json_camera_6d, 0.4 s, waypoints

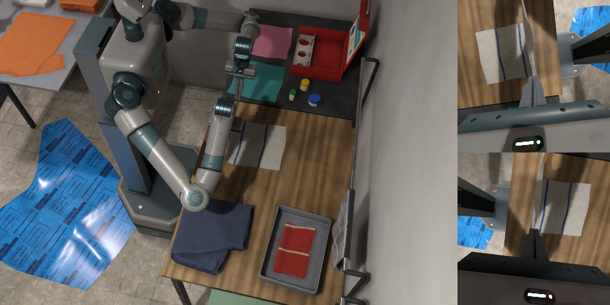R -6 -68 1776, 3 35 94, 97 20 -11, 2. L 43 -252 1893, -6 70 71, -97 -20 11, 2. Base. Camera 2436, -2 -54 -84
{"right": {"position": [-0.006, -0.068, 1.776], "rotation": [0.222, -0.915, 0.337, 0.975, 0.197, -0.107], "gripper": 0.002}, "left": {"position": [0.043, -0.252, 1.893], "rotation": [-0.217, 0.689, -0.691, -0.974, -0.200, 0.106], "gripper": 0.002}, "base": [0.000, 0.000, 0.000]}

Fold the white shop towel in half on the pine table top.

{"right": {"position": [-0.003, -0.067, 1.776], "rotation": [0.224, -0.914, 0.337, 0.974, 0.202, -0.099], "gripper": 0.000}, "left": {"position": [0.046, -0.252, 1.892], "rotation": [-0.215, 0.689, -0.692, -0.974, -0.205, 0.098], "gripper": 0.000}, "base": [0.000, 0.000, 0.000]}
